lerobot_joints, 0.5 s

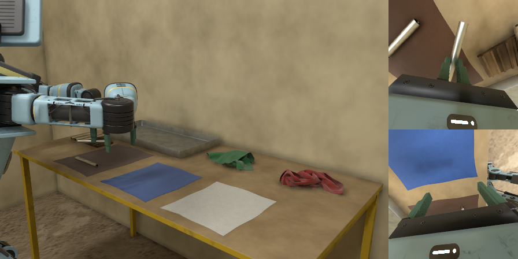R joints 111 61 -83 119 88 -93 -33, 438 -287 931, 0 0 -100, -100 -1 0, 110. L joints 107 18 -87 83 81 -88 18, 538 54 866, 0 -1 -100, 74 68 -1, 16. Torso joints 406. Base. Camera -407 -1411 1366, 73 64 -26, 66 -75 1
{"right_j1.pos": 110.8, "right_j2.pos": 61.5, "right_j3.pos": -82.8, "right_j4.pos": 119.5, "right_j5.pos": 88.3, "right_j6.pos": -93.0, "right_j7.pos": -33.0, "right_grip.pos": 100, "left_j1.pos": 107.0, "left_j2.pos": 17.5, "left_j3.pos": -87.1, "left_j4.pos": 83.4, "left_j5.pos": 81.2, "left_j6.pos": -88.5, "left_j7.pos": 18.2, "left_grip.pos": 14, "t1.pos": 406.4, "forward.pos": 0.0, "left.pos": 0.0, "turn_left.pos": 0.0}

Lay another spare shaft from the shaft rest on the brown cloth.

{"right_j1.pos": 110.7, "right_j2.pos": 61.5, "right_j3.pos": -82.9, "right_j4.pos": 119.4, "right_j5.pos": 88.3, "right_j6.pos": -92.9, "right_j7.pos": -33.1, "right_grip.pos": 100, "left_j1.pos": 106.8, "left_j2.pos": 12.4, "left_j3.pos": -88.5, "left_j4.pos": 87.3, "left_j5.pos": 80.7, "left_j6.pos": -88.5, "left_j7.pos": 7.1, "left_grip.pos": 7, "t1.pos": 407.0, "forward.pos": 0.1, "left.pos": -0.1, "turn_left.pos": 0.0}
